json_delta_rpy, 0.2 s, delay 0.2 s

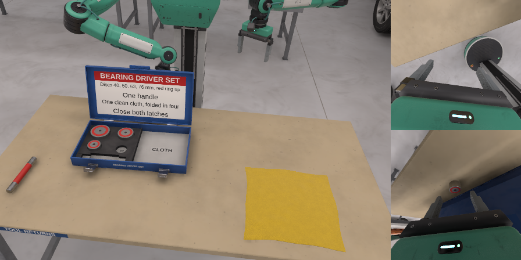R 521 -77 81, 44 -25 -86, 47 89 -1, 71. L 404 318 284, 0 0 -100, -49 -87 0, 110. Base. Camera 1608 210 876, -76 -7 -65, -12 99 3

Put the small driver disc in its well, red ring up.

{"right": {"position": {"x": 2.5, "y": -1.9, "z": -4.0}}}
